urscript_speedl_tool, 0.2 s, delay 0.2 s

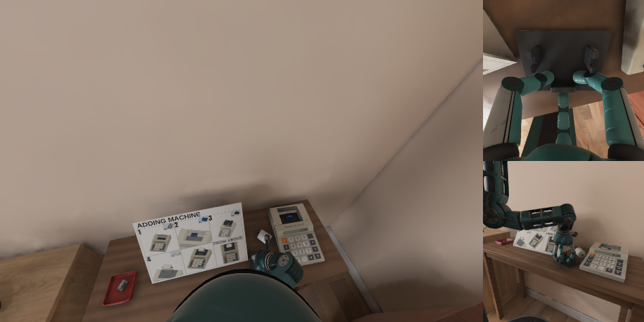R 98 833 167, 0 100 0, 80 0 -60, 35, tips 0 -26 152, 23 13 152, -22 13 152. Base. Head 3 45. Camera 858, 0 70 71, 100 0 0

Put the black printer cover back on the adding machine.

speedl(in_tool([0.000, 0.000, 0.000, 0.00, 0.00, 0.00]), a=5)
rq_move(217)
set_thumb([0.000, 0.017, 0.000])
set_index([-0.011, -0.006, 0.000])
set_middle([0.011, -0.006, 0.000])
set_base([0.000, 0.000, 0.00])
set_head([0.00, 0.00])
